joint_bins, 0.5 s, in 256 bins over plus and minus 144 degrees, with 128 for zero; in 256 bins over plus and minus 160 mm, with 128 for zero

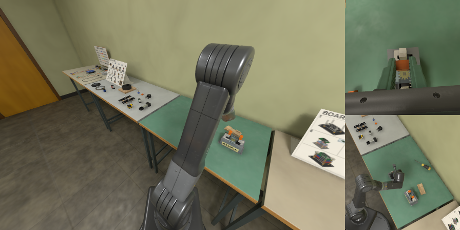R joints 40 31 99 -134 -61 -119, 522 -147 130, 39 49 -78, 78 -62 0, 20. Torso joints 443. Base. Camera -82 0 618, 79 1 -61, 1 -100 0

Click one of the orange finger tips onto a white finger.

126 128 128 129 129 129 0 128 128 128 128
